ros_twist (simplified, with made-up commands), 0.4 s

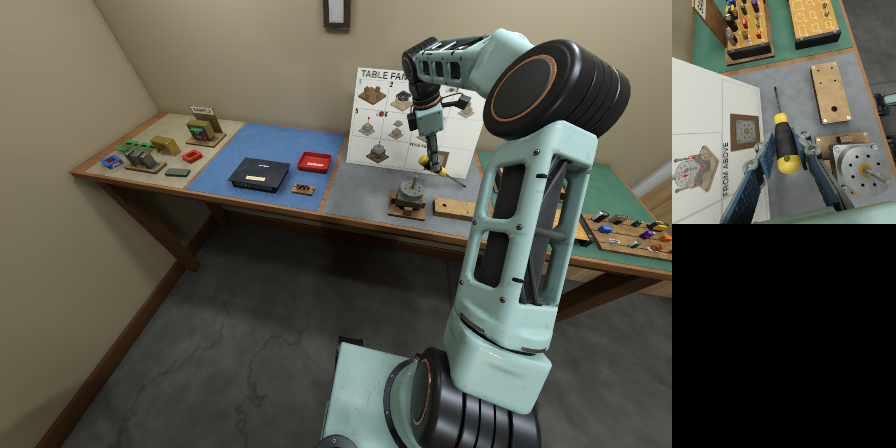R 639 -10 98, 6 -39 -92, -99 -12 -1, 32. Base. Camera -6 152 523, 61 14 -78, 22 -98 0

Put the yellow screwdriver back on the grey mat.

twist: {linear: {x: -0.004, y: 0.040, z: -0.121}, angular: {x: 0.23, y: 0.03, z: 0.01}}
gripper: {position: 0.000}
cmd_vel: {linear: {x: 0.000, y: 0.000}, angular: {z: 0.000}}
